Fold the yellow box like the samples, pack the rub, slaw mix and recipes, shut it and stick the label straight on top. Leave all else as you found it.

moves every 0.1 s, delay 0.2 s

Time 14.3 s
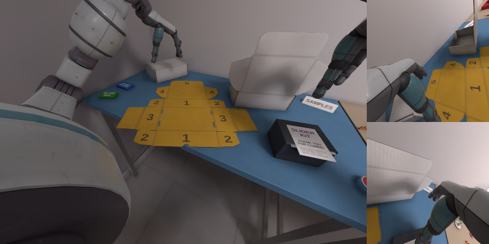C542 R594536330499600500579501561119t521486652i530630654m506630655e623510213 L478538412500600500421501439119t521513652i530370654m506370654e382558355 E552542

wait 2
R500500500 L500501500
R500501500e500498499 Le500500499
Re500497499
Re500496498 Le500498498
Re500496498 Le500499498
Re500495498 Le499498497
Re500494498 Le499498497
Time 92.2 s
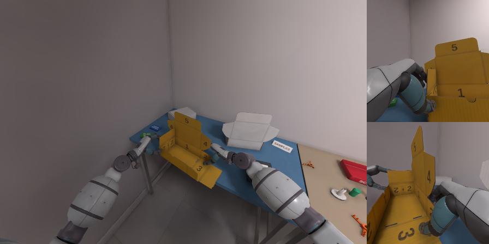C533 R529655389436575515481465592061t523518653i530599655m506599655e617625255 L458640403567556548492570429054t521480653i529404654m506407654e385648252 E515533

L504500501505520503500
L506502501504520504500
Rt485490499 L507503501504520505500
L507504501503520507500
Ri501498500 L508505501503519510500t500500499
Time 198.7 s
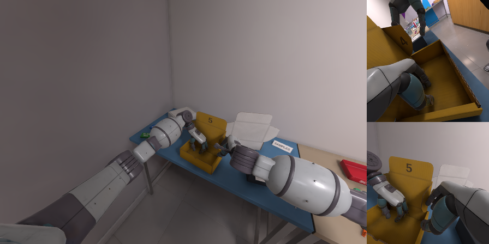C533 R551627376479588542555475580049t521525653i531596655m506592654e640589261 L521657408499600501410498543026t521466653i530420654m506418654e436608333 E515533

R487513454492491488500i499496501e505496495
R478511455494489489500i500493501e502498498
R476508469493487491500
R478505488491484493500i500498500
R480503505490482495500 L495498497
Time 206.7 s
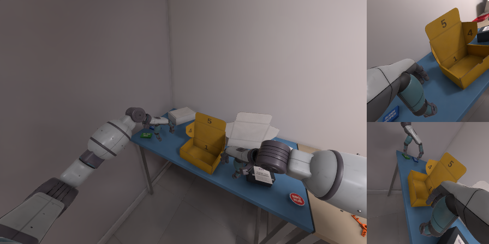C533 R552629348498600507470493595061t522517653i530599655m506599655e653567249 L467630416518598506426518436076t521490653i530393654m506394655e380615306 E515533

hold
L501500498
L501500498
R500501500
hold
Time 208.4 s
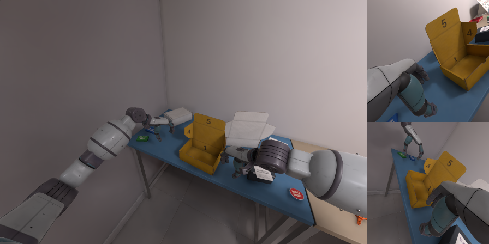C533 R552629348498600507470493595061t522517653i530599655m506599655e653567249 L467630416518598506426518436076t521490653i530393654m506394655e380615306 E515533

B502527478
B502521483
B502514488
hold
hold
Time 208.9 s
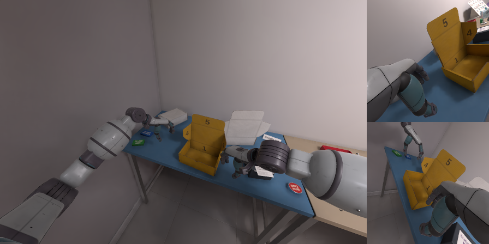C533 R552629348498600507470493595061t522517653i530599655m506599655e654567249 L468630415518598506426518436076t521490653i530393654m506394655e381615305 E515533

hold
R501500499
hold
hold
hold
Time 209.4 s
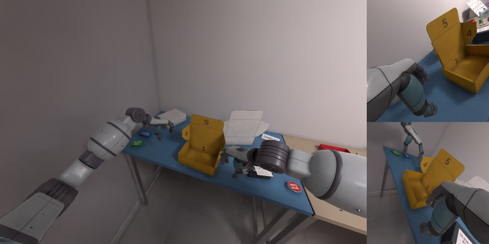C533 R552629348498600507470493595061t522517653i530599655m506599655e652567249 L467630415518598506426518436076t521490653i530393654m506394655e380615306 E515533

hold
hold
hold
Re499510498
Re497520495
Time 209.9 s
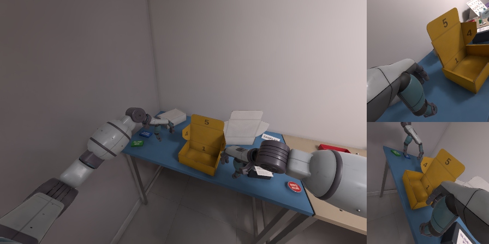C533 R552629348498600507470493595061t522517653i530599655m506599655e653567249 L467630415518598506426518436076t521490653i530393654m506394655e380615305 E515533

Re496527494
Re495527493
Re494528494
Re493527494
Re492527494
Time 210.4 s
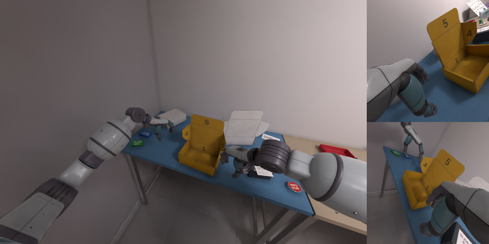C533 R552629348498600506469493595061t522517653i530599655m506599655e652576246 L467630415518598506426518436076t521490653i530393654m506394655e380615305 E515533

Re491528494
Re490528494
Re489529495
Re488529495
Re486530495
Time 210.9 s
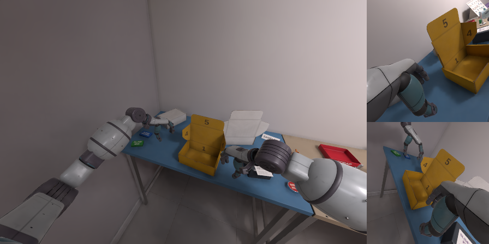C533 R552629348498600506469493595061t522517653i530599655m506599655e648590243 L467630415518598506426518436076t521490653i530393654m506394655e380615306 E515533

R499500500e485530495
R499500500e484530496
Re482531496
Re480531496
Re480528497
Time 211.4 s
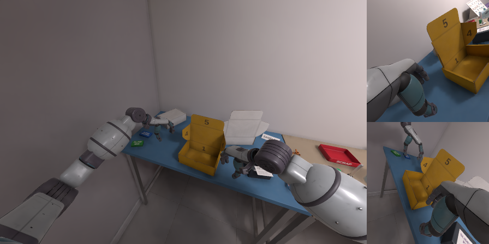C533 R552629348497600507469493595061t522517653i530599655m506599655e641604241 L467630415518598506426518436076t521490653i530393654m506394655e380615306 E515533

hold
hold
hold
hold
hold
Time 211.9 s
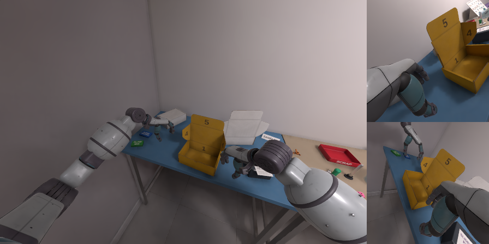C533 R552629348498600507470493595061t522517653i530599655m506599655e634615239 L467630415518598506426518436076t521490653i530393654m506394655e380615306 E515533

hold
L485504513499496502500
L470508527498492503500
L461510536498489504500
L461511536498489504500
L462511535498489504500
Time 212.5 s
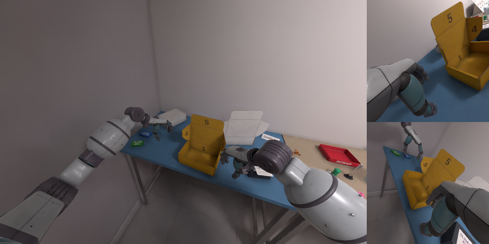C533 R552629348498600507469493595061t522517653i530599655m506599655e634615240 L464631419516598506427516433076t521490653i530393654m506394655e380614307 E515533

L462510535498489504500
L462511535498489505500
L461511536498489505500
L461511536499489505500
L461510536499489505500
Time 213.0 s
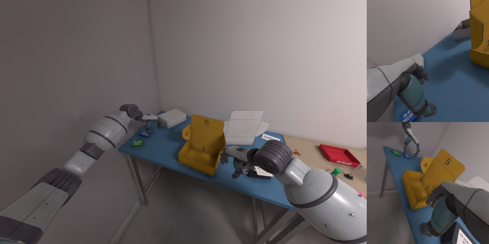C533 R552629348498600507470493595061t522517653i530599655m506599655e634615240 L442637438509600503442508419076t521490653i530393654m506394655e382609313 E515533

L461510535499488505500
L464509533498489505500
L477507522
L491502510500497502500
L499500501
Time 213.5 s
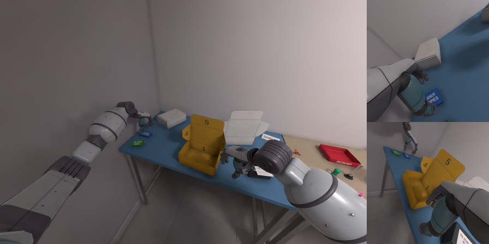C533 R552629348498600507470493595061t522517653i530599655m506599655e634615239 L423642455502600500458500409076t521490653i530393654m506394655e389602322 E515533

hold
hold
hold
hold
L499501502
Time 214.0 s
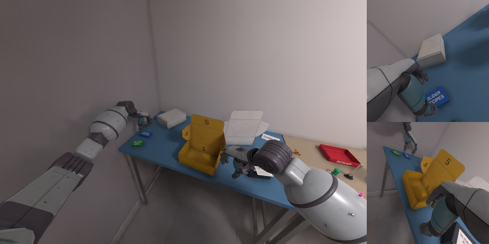C533 R552629348498600507469493595061t522517653i530599655m506599655e634615240 L421643457500600500460500408076t521490653i530393654m506394655e390601324 E515533

hold
hold
hold
L498515500
L496529500501499500500
